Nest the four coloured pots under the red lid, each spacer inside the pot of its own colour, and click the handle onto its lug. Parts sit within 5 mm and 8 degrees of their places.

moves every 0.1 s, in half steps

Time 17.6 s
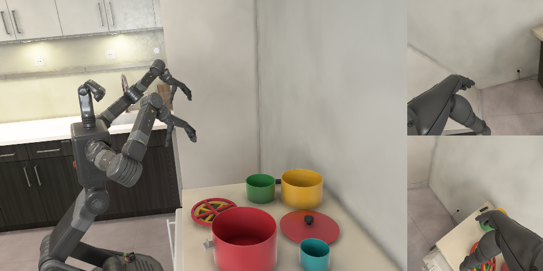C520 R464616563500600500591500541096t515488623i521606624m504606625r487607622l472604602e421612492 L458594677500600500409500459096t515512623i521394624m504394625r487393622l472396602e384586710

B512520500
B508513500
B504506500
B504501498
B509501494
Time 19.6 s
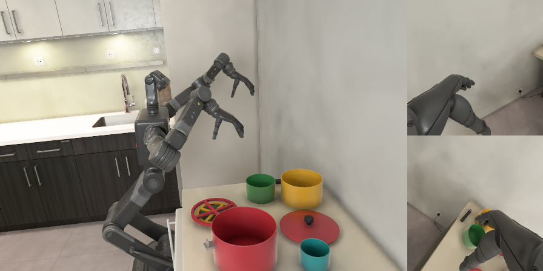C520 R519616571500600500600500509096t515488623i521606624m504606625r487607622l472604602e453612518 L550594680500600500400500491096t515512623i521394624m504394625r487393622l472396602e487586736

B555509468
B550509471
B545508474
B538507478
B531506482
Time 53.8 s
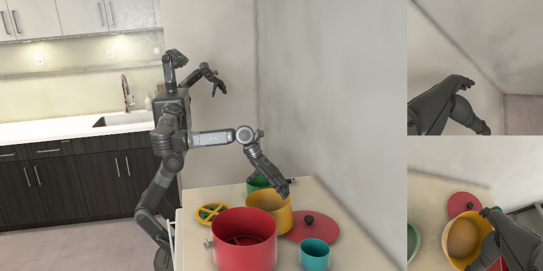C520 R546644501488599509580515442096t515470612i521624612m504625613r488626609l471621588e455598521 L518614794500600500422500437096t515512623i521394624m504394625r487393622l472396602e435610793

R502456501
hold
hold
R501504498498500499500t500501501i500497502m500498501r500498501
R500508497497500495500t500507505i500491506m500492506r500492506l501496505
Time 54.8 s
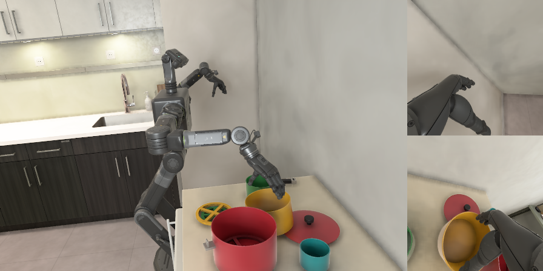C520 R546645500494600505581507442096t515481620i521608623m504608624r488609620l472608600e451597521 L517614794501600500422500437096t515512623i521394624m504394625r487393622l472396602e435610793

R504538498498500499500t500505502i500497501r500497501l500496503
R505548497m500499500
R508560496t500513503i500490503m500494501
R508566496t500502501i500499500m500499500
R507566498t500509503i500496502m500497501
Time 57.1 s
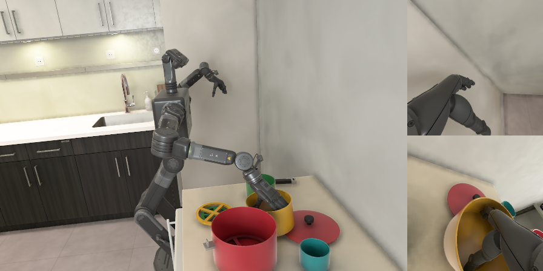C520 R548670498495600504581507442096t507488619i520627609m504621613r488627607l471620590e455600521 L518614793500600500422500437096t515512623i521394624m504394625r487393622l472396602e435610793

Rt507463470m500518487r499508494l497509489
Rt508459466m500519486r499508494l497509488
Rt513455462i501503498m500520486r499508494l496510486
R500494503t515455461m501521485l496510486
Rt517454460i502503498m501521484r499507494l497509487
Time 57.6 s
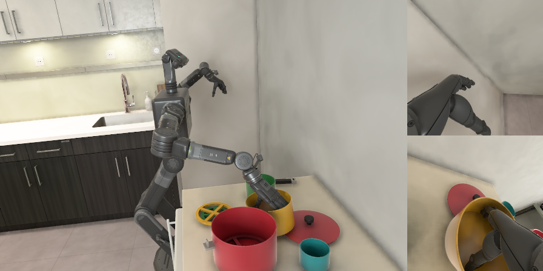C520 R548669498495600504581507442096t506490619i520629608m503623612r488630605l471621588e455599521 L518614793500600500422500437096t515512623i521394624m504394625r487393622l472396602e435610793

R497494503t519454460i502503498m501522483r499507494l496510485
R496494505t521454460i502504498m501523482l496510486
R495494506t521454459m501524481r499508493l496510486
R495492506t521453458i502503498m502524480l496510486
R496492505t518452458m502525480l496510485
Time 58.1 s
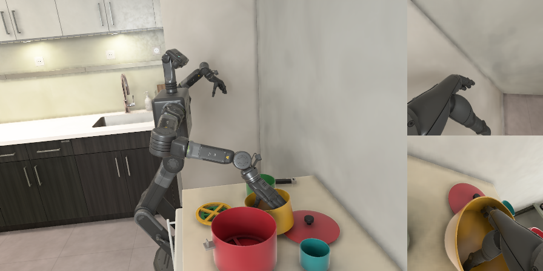C520 R546669499495600504581507442096t510492621i521631606m503626610r488631604l471622587e453599521 L518614793500600500422500437096t515512623i521394624m504394625r487393622l472396602e435610793

R499494504i502501499m502525480l495511483
Rl495511482
Rt517451457m502524479l495512481
Rt517451457l494512480
Ri501500500m503524479r499507495l494512479
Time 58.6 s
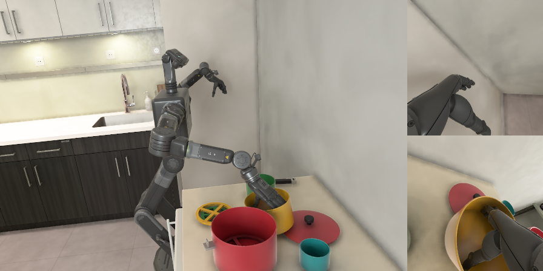C520 R546669499495600504581507442096t511493622i522631606m503628610r487631604l471622587e453599521 L518614793500600500422500437096t515512623i521394624m504394625r487393622l472396602e435610793

R503490503500500500500i500499500
R503482503502500504500i499499501m503524480l494512478
R505470504505500507500t517450457m504524480r499505496l494513477
R506464505505500509500i499499501l493513476
R507466503504500508500r499504497
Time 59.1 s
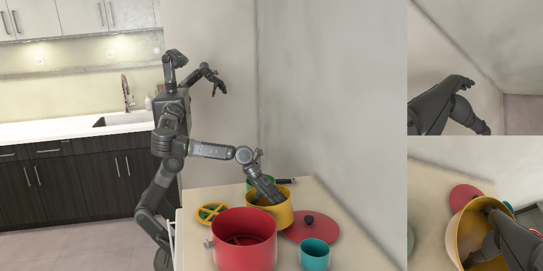C520 R546664500490599508581513442096t510494622i522630607m503629609r487633603l470623586e454599521 L518614793500600500422500437096t515512623i521394624m504394625r487393622l472396602e435610793

R506474502504500508500m504524479l493513476
R503484503m505524479r499503497l493513476
Rr499503498
hold
Rm506525479r499502498
Rr499501499l493512477
R502490501
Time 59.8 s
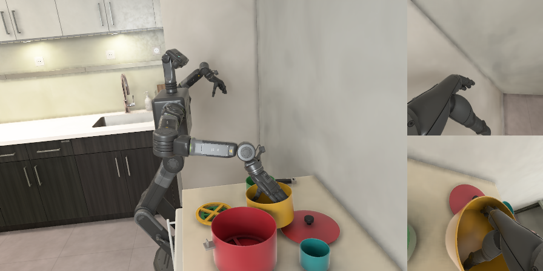C520 R547662500487599510580516442096t509494622i521630607m503629609r487633603l470623585e456599521 L518614793500600500422500437096t515512623i521394624m504394625r487393622l472396602e435610793

R502482501l493512478
R502466501m507524479r499500500
R502452501t519450457l493512479
R503432503
R503416503t519450457m508524479l493512477
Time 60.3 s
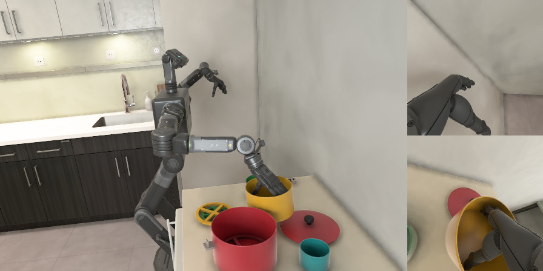C520 R547653500487599509580516442096t509494622i521630607m503629609r487632603l470623585e455599521 L518614793500600500422500437096t515512623i521394624m504394625r487393622l472396602e435610793

R500404497t517450458r500499500l493512478
R492398488t517450457l493512478
R476420466500500503500l493512481
R456454436t516450457m508524478l493512482
R443484415501500506500r500500501l494511483
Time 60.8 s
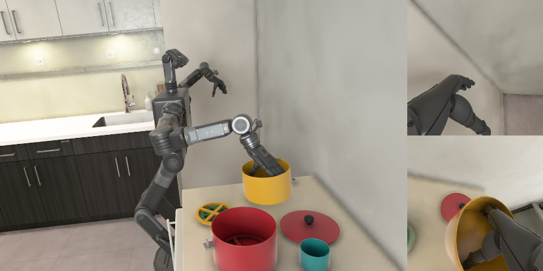C520 R543634495487599510580517442096t511493622i521630607m504629610r487631604l470623584e454597521 L518614794500600500422500437096t515512623i521394624m504394625r487393622l472396602e435610793

R437494406501500506500l494510485
R437496406501500506500t516450457l494510486
R438496409501500506500t516450457
R443494415501500506500t516450457l495509488
R451494424499500504500m505525478l495508489
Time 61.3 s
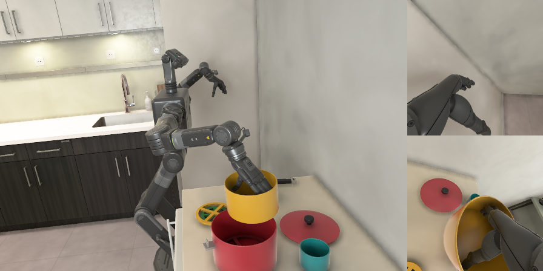C520 R525634469482598512579522443096t513493622i521630607m506629610r488631605l471622587e453596521 L517614793501600500422500437096t515512623i521394624m504394625r487393622l472396602e435610793

R461500440r500500499
R476506463497500503500m504525478r499501499l495508489
R488506480m503526478l495508489
Rt513451457m502526478r499502498l495508490
Rr498503498
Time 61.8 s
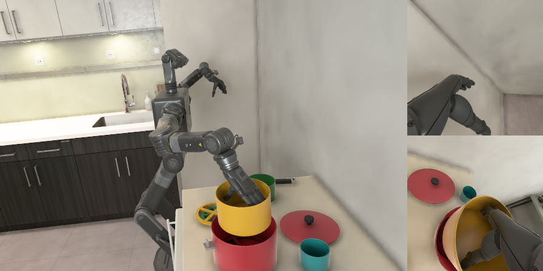C520 R518636460480597512579523443096t516492622i521630607m507628610r488629606l471621587e455597521 L518614793500600500422500437096t515512623i521394624m504394625r487393622l472396602e435610793

Rm501526478
Rm500525478r498504497l495508491
R502498501l495507492
R500512500494500501500m499525478l495506493
R500532497492500501500m498525478r498504497
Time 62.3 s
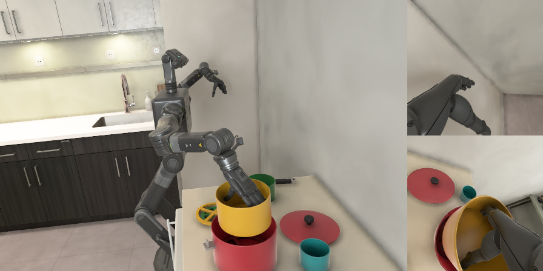C520 R518637459479597510579523443096t516492622i521630607m507628611r488629605l471621588e455597521 L518614793500600500422500437096t515512623i521394624m504394625r487393622l472396602e435610793

R501564498
R502590501497500500500m497525478r497505496
R503598503t512451457
R502586501m496525478r497506496l496506493
R502570501l496506494
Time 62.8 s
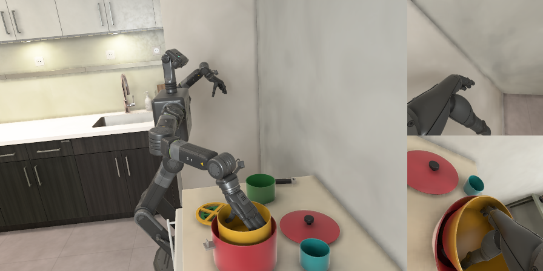C520 R518659459479597508579522442096t516492622i521630607m506628611r488629605l470620588e453598521 L518614793500600500422500437096t515512623i521394624m504394625r487393622l472396602e435610793

R502552501m496524478r498506495
R503534503m495524478r498506495
R503520503l496506492
R502508501r498507495l496507491
R502500501m495525478
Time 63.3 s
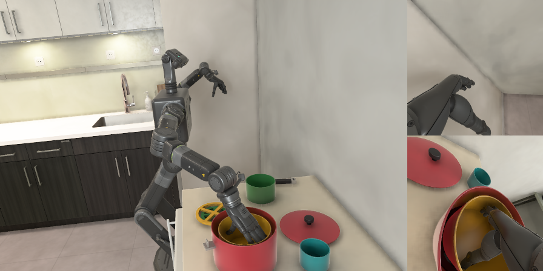C520 R518668459479597508579522442096t516492622i521630607m505628610r487629605l470620589e454599521 L518614793500600500422500437096t515512623i521394624m504394625r487393622l472396602e435610793

Rt512451457m495525478r498507494l496507490
Rm494525478r498507494l496508489
Rl496508488
R504498501t504471486i500494505m498503500r500497503l501497503
R507498498t501482494i500489509m499492507r500490509l502490509
R510498498t500486496i500488510m499490509r501489509l502489510
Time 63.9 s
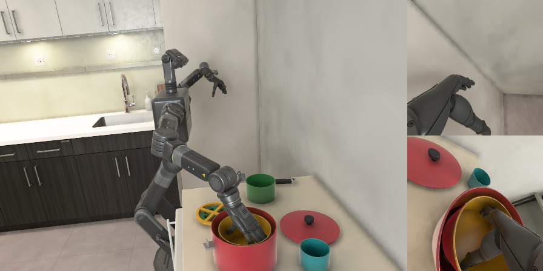C520 R519668458479598508579521442096t517489622i521625611m505623614r487625609l471617593e455600521 L517614793501600500422500437096t515512623i521394624m504394625r487393622l472396602e435610793

R506500499t499490496i500488509m499489508r500488509l501489509
Rt499495498i500487508m500488507r500487508l500495504
R503498500t499499500i500493504m500494503r500492505l500497502
Rt499504503i500493504m500495503r500494503l500499501
Rt500504502i500496502m500498501
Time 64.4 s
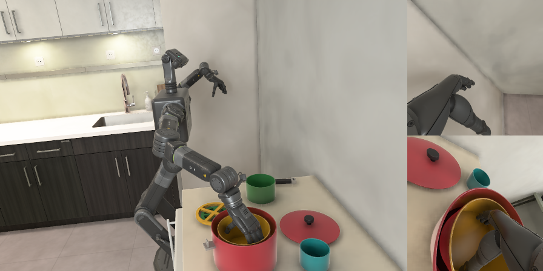C520 R519668458479598508579521442096t515483621i521610622m504610623r487610620l472606601e456600521 L518614793500600500422500437096t515512623i521394624m504394625r487393622l472396602e435610793

Rt500519504i499485505m500491503r500498501
Rt500497498i500499501m500499501
Rt500494497i499502499m500494500r500498501
Rt500491498i498506498m500474495r500478501l500494503
Rt500499501i495502499m501448476r501446486l503466506
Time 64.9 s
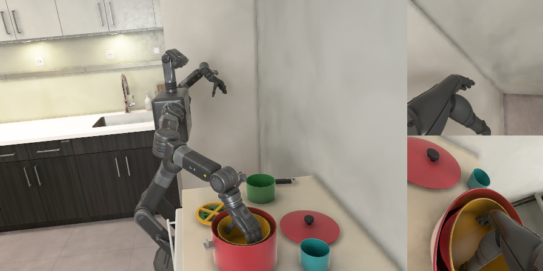C520 R519668458479597508579521442096t515484621i520606624m504597625r487603622l472603603e456600521 L518614793500600500422500437096t515512623i521394624m504394625r487393622l472396602e435610793

Rt500505503i495500500m502446455r502438461l507439486
Rt500504502m502467459r502457447l507443457
Rr502484459l505471452
Rm501497493l501496471
Rm500499494l500501491
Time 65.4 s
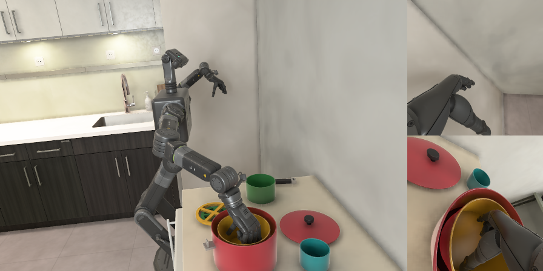C520 R519668458479597508579521442072t515488623i515606624m506544579r490540569l479538565e456600521 L518614793500600500422500437096t515512623i521394624m504394625r487393622l472396602e435610793

R502494501t500502501i500498501r500500498l500500497
R502478501t500508501i500492501l500500498
R502454501t500511501i500489501
R503422503t500513501i500488501
R502400507500498500500i500487500
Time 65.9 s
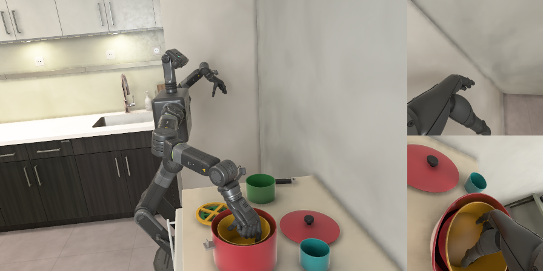C520 R519660458479597508579521442056t515498625i515594625m506543574r490540566l478539560e455599521 L518614793500600500422500437096t515512623i521394624m504394625r487393622l472396602e435610793

R493394525498492499500t500505499i500487500
R484408546497482497500t500503498i500488500
R473438571495472493500t500508499i500488500
R467472589495464493500t500511500i500490500
R461494599496462492500t500512500i500495500e395466526
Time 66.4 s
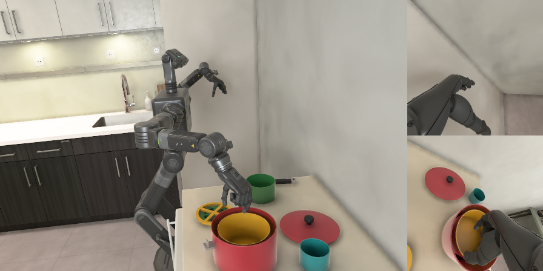C520 R514641471482598500589516456034t515510624i515575625m506543574r490540566l478539560e437590523 L517614793500600500422500437096t515512623i521394624m504394625r487393622l472396602e435610793

R461500602498460490500t500511500i500497500
R462502601499460492500t500501500i500497500
R464508599499460492500t501512498i502483496m500500498r500500498l500500498
R465522598500460490500t500502500i500499500m500500501r500501500l501500500
R463542594500462490500t500508499i500494499m500501500r500501500
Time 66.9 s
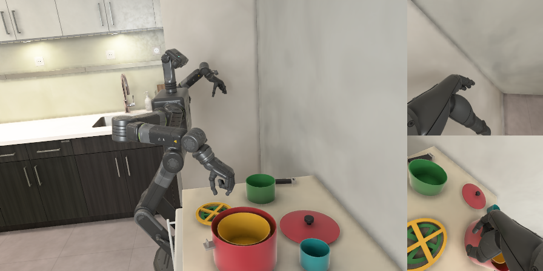C520 R505642493490599492599509486017t516522624i516565624m506543573r490540565l478539559e415586531 L518614794500600500422500437096t515512623i521394624m504394625r487393622l472396602e435610793

R466566583502466491500t499498501i498508502m500500501r500500501l500500501
R471584574501470493500i499505501
R478584562502474494500
R481576552501478496500t500499500
R487556536501486496500e481526511
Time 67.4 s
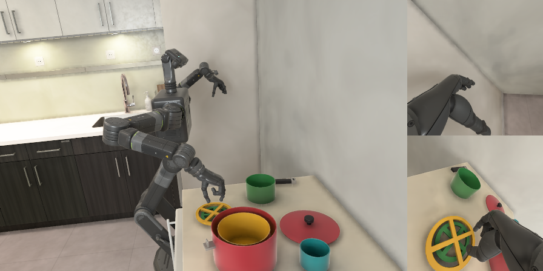C520 R497661513500600491599502515021t515522625i515572626m506543574r490540566l478539560e405590537 L518614794500600500422500437096t515512623i521394624m504394625r487393622l472396602e435610793

R493536525500490497500
R497516513
R499506504
hold
hold
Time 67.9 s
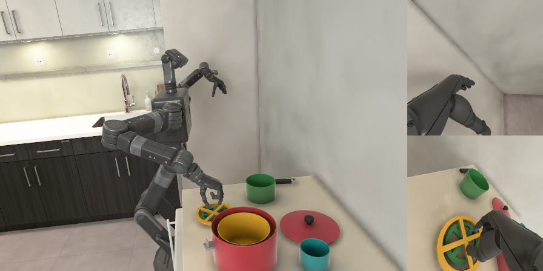C520 R496667517501600491598500519021t515522624i515572626m506543574r490540566l478539560e404593537 L518614794500600500422500437096t515512623i521394624m504394625r487393622l472396602e435610793

hold
hold
hold
R501498498
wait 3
R501514498503500500500
R500530497
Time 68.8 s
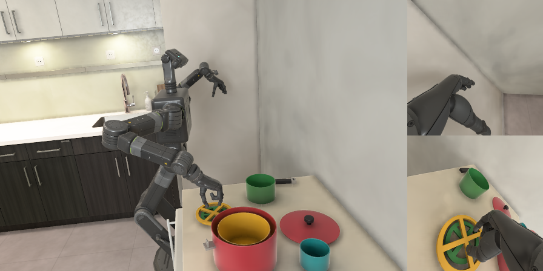C520 R496668516502600492598500519021t515522624i515572626m506543574r490540566l478539560e404593537 L518614794500600500422500437096t515512623i521394624m504394625r487393622l472396602e435610793

R501540498
R501538498
R502528501
R502518501
R502508501
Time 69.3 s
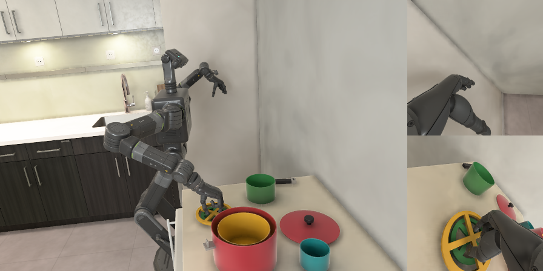C520 R495676516502600492598500519021t515522624i515572626m506543574r490540566l478539560e406595536 L518614794500600500422500437096t515512623i521394624m504394625r487393622l472396602e435610793

hold
hold
Rt500503500i500497500
Rt500505500i500494500
hold
Rt500505500i500494500
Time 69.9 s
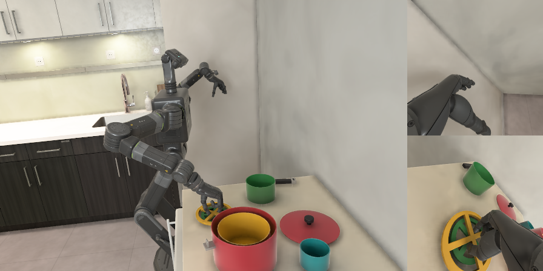C520 R495676516502600492598500519015t515525624i515568626m506543574r490540566l478539560e406595536 L518614794500600500422500437096t515512623i521394624m504394625r487393622l472396602e435610793

Rt500504500i500494500
Rt500504500i500493500
Rt500504500i501492499
Rt500506498i501491497l501500499
Rt501514496i502485495m500500497r500500497l501500497
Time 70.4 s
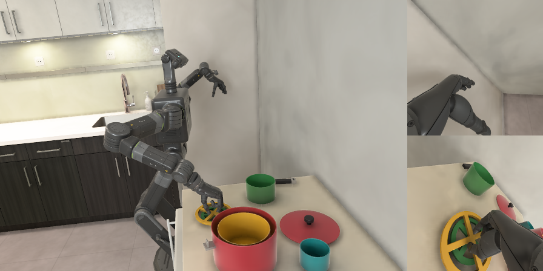C520 R496676516502600492598500519010t515528625i515563626m506543574r490540566l479539559e406595536 L518614794500600500422500437096t515512623i521394624m504394625r487393622l472396602e435610793

R501502498t502521493i503480492
Rm500500497r500500497
Rt502521493m500500497r500500497l501500498
Rm500500497l501500498
Rm500500497r500500497l501500498
Rt502520494i503481493m500500497r500500497l500500498
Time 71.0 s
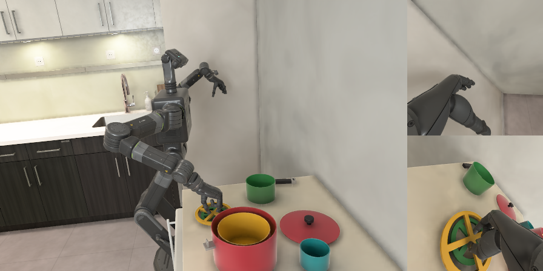C520 R495676516502600492598500519008t515529624i515562625m506544568r490540561l479539555e406595536 L518614794500600500422500437096t515512623i521394624m504394625r487393622l472396602e435610793

hold
R503496500m500500497r500501497l500500498
R503486500
R503468497m500500497l500501498
R503450493500502500500
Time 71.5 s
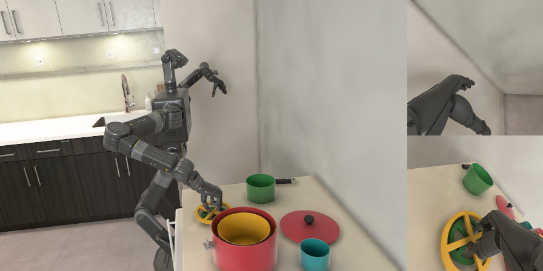C520 R496673516502600492598500519009t515529624i515562625m506544565r491541557l479540552e405595536 L518614794500600500422500437096t515512623i521394624m504394625r487393622l472396602e435610793

R509432482500506500500m500501498r499501499
R515420469500510500500
R520408457500512500500r499501499l500501499
R523402449500516500500
R529408436500520500500
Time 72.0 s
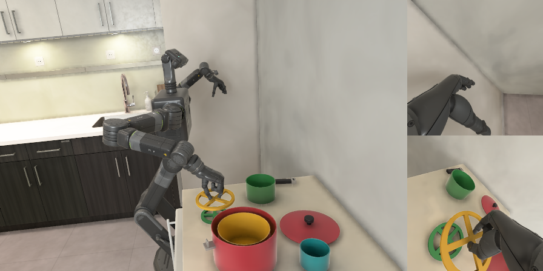C520 R499652508501600492600500510009t515529624i515562625m506545563r490542556l478541551e406590536 L518614794500600500422500437096t515512623i521394624m504394625r487393622l472396602e435610793

R536426421500524500500r500502500l500501500
R541454407500528500500
R544478397500532500500
R545494390500534500500
R548500387500536500500
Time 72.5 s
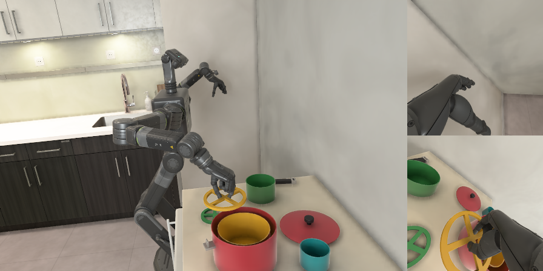C520 R508641484499600493599500484009t515529624i515562625m506545563r490543556l478542551e420588529 L518614794500600500422500438096t515512623i521394624m504394625r487393622l472396602e435610793

R547502391497536500500
R544500394497534500500
R540500406497530500500
R533502424497524500500
R522502451497516500500
